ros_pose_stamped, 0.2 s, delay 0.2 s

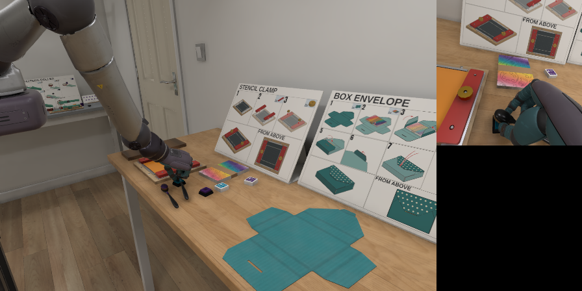R 472 -100 32, 11 40 -91, 97 -26 0, 6, tips 16 31 124, 16 60 125, 7 45 62, -10 42 56, -22 42 51. Base. Camera 119 -914 419, 50 80 -32, 83 -55 -8
pose: {position: {x: 0.4722, y: -0.1003, z: 0.0321}, orientation: {x: -0.775, y: -0.596, z: -0.168, w: 0.127}}
gripper: {position: 0.0062}
thumb: {thumb_x: 0.0156, thumb_y: 0.0311, thumb_z: 0.1240}
index: {index_x: 0.0156, index_y: 0.0598, index_z: 0.1254}
middle: {middle_x: 0.0066, middle_y: 0.0448, middle_z: 0.0625}
ring: {ring_x: -0.0098, ring_y: 0.0424, ring_z: 0.0558}
little: {little_x: -0.0220, little_y: 0.0418, little_z: 0.0506}
base: {forward: 0.0000, left: 0.0000, turn_left: 0.000}

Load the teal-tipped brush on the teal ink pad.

pose: {position: {x: 0.4725, y: -0.1001, z: 0.0271}, orientation: {x: -0.783, y: -0.603, z: -0.124, w: 0.094}}
gripper: {position: 0.0000}
thumb: {thumb_x: 0.0168, thumb_y: 0.0447, thumb_z: 0.1199}
index: {index_x: 0.0175, index_y: 0.0466, index_z: 0.1210}
middle: {middle_x: 0.0066, middle_y: 0.0448, middle_z: 0.0623}
ring: {ring_x: -0.0102, ring_y: 0.0420, ring_z: 0.0563}
little: {little_x: -0.0214, little_y: 0.0410, little_z: 0.0514}
base: {forward: 0.0001, left: -0.0001, turn_left: 0.000}
